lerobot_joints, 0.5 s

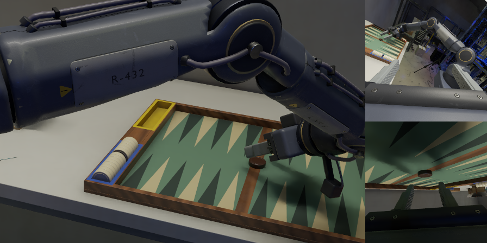R joints 51 66 -6 40 52 73 63, 566 -561 41, 62 53 -57, -65 76 0, 50. L joints 8 38 0 104 57 86 66, 403 49 273, -25 -97 -7, -88 20 43, 110. Torso joints 541. Camera -304 -487 481, 90 8 -42, 12 -99 8
{"right_j1.pos": 51.2, "right_j2.pos": 66.0, "right_j3.pos": -6.3, "right_j4.pos": 39.5, "right_j5.pos": 51.9, "right_j6.pos": 73.1, "right_j7.pos": 63.0, "right_grip.pos": 46, "left_j1.pos": 8.2, "left_j2.pos": 37.5, "left_j3.pos": -0.3, "left_j4.pos": 103.8, "left_j5.pos": 57.1, "left_j6.pos": 85.9, "left_j7.pos": 65.6, "left_grip.pos": 100, "t1.pos": 541.3}

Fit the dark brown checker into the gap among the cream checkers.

{"right_j1.pos": 51.1, "right_j2.pos": 68.3, "right_j3.pos": -6.0, "right_j4.pos": 38.2, "right_j5.pos": 52.0, "right_j6.pos": 72.1, "right_j7.pos": 62.5, "right_grip.pos": 46, "left_j1.pos": 8.2, "left_j2.pos": 37.5, "left_j3.pos": -0.3, "left_j4.pos": 103.8, "left_j5.pos": 57.1, "left_j6.pos": 85.9, "left_j7.pos": 65.6, "left_grip.pos": 100, "t1.pos": 541.3}
